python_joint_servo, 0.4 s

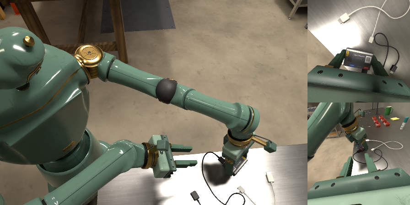R joints 118 5 -96 89 -147 43 -131, 620 189 148, 59 70 -40, 78 -62 8, 36. L joints 92 23 -32 51 87 -123 46, 743 307 55, 29 -9 -95, -13 -99 5, 74. Torso joints 170. Camera 705 -74 765, -38 45 -80, 77 64 -1
right.servo_j([2.060, 0.080, -1.682, 1.553, -2.567, 0.759, -2.283])
right.gripper.move(0.036)
left.servo_j([1.610, 0.396, -0.562, 0.890, 1.523, -2.150, 0.797])
left.gripper.move(0.074)
torso.move(0.170)

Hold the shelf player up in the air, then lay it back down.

right.servo_j([2.042, 0.072, -1.687, 1.529, -2.576, 0.743, -2.283])
left.servo_j([1.624, 0.401, -0.582, 0.967, 1.648, -2.344, 1.265])
left.gripper.move(0.064)
